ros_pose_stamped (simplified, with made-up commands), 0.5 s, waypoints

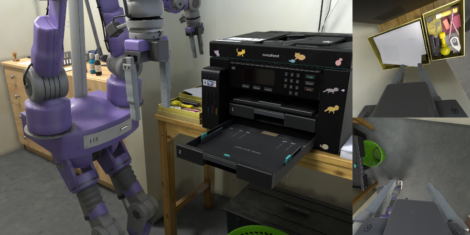R 517 -278 1045, 0 0 -100, 0 -100 0, 80. L 58 548 998, -2 26 -97, -20 -95 -25, 32. Camera 952 -736 1251, -59 73 -34, 78 62 -4
right_pose: {position: {x: 0.5174, y: -0.2782, z: 1.0446}, orientation: {x: -1.000, y: 0.000, z: 0.000, w: 0.002}}
right_gripper: {position: 0.0800}
left_pose: {position: {x: 0.0576, y: 0.5481, z: 0.9983}, orientation: {x: -0.987, y: 0.100, z: 0.026, w: 0.127}}
left_gripper: {position: 0.0322}

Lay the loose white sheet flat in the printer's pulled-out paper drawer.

right_pose: {position: {x: 0.5052, y: -0.3788, z: 1.0446}, orientation: {x: -1.000, y: 0.000, z: 0.000, w: 0.000}}
left_pose: {position: {x: -0.0117, y: 0.5496, z: 0.9159}, orientation: {x: -0.956, y: 0.117, z: -0.032, w: 0.267}}
